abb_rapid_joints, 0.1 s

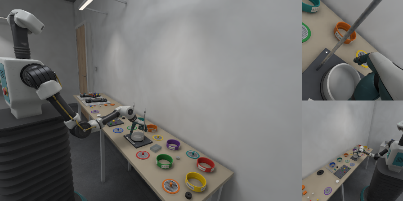R joints 20 13 85 2 -68 14, 552 -348 65, 0 -3 -100, 97 -26 1, 96, tips 17 -19 120, 22 111 122, 4 114 124, -10 43 56, -22 42 51. Torso joints 405. Base. Camera -223 -1033 609, 77 58 -26, 61 -79 7
MoveAbsJ [20.2,12.6,84.7,1.8,-68.3,14.1], vmax, fine, tool0;
g_MoveTo 96.0;
Set_thumb [16.6,-19.4,120.4];
Set_index [21.7,110.6,122.2];
Set_middle [4.1,113.8,123.9];
Set_ring [-10.4,42.8,56.0];
Set_little [-22.2,42.1,50.9];
Set_torso [404.6];
Set_base [0.0,0.0,0.0];

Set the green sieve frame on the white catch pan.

MoveAbsJ [20.6,12.9,85.9,2.2,-70.1,14.1], vmax, fine, tool0;
g_MoveTo 95.8;
Set_thumb [16.7,-19.4,120.5];
Set_index [21.9,114.2,120.1];
Set_middle [4.1,113.7,123.9];
Set_ring [-10.7,42.2,55.9];
Set_little [-21.8,42.1,50.8];
Set_base [0.1,0.0,0.0];
